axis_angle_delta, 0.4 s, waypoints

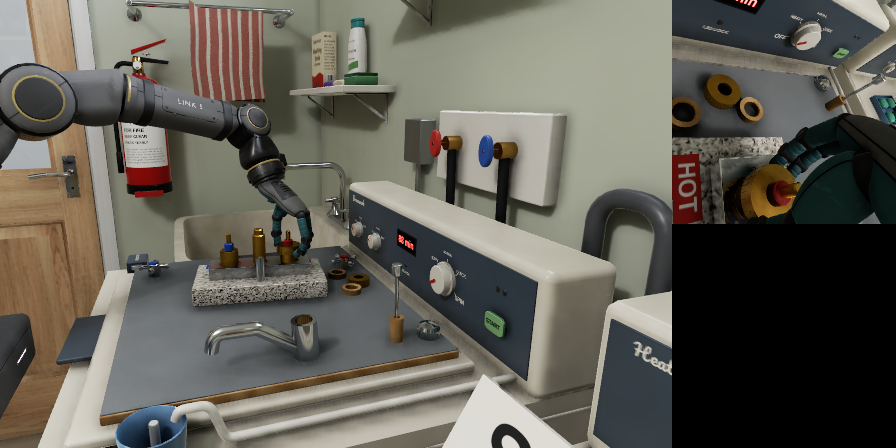R 588 155 94, -7 11 -99, 54 -83 -13, 39, tips 13 12 105, 21 64 106, 6 64 106. Base. Camera 414 -615 335, 31 92 -25, 95 -32 0

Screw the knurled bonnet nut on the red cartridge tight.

position: 0.0 0.1 -0.1; rotation: 0.01 0.01 1.00 47.6; gripper: 4.8; thumb: 0.0 -0.4 0.0; index: 0.0 0.5 0.0; middle: 0.0 0.5 0.0
base: 0.0 0.0 0.0
